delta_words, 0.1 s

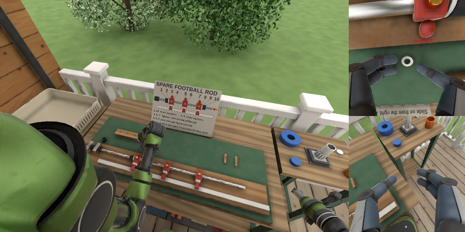R 514 652 175, 52 70 49, 69 0 -72, 42, tips 0 -30 145, 12 29 147, -12 29 146. L -151 809 485, 0 100 0, -90 0 43, 35, tips 0 27 130, 12 -26 131, -12 -26 131. Base. Head 29 47. Camera 837, 0 73 68, 100 0 0

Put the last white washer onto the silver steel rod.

R right 0 open 1t500500500i500500500m500500500 L down 12 tipaway 0 open 1t500500500i500500500m500500500 B500500500
